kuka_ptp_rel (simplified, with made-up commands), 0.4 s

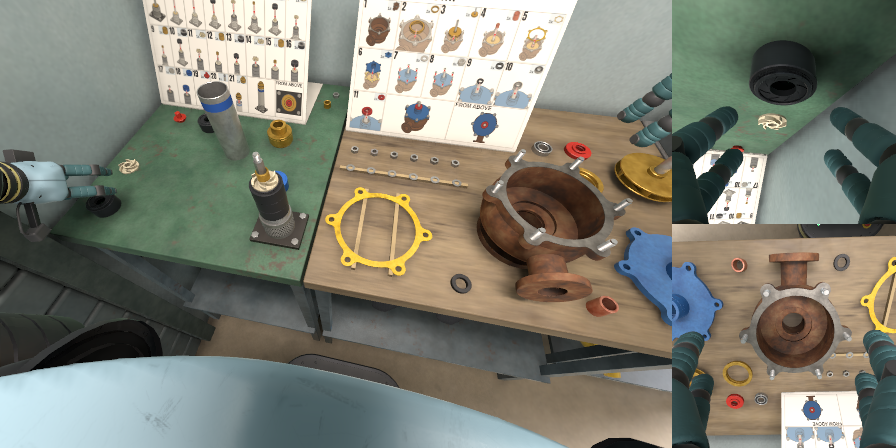R joints 136 61 -102 99 -62 114 132, 402 -299 1120, 0 0 -100, 0 100 0, 112, tips 19 -66 131, 19 66 131, -19 66 131, -19 -66 131. L joints 100 130 -103 124 70 -51 -71, 355 565 886, 61 21 -77, -34 94 -1, 66, tips 19 41 131, 19 -41 131, -19 -41 131, -19 41 131. Torso joints 606. Base. Camera 119 15 1292, 52 11 -85, 21 -98 0

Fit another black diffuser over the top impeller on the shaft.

L: PTP_REL {A1 -0.12, A2 -0.30, A3 -0.88, A4 -0.32, A5 -0.64, A6 0.84, A7 0.34}
L: GRIP(66.1)
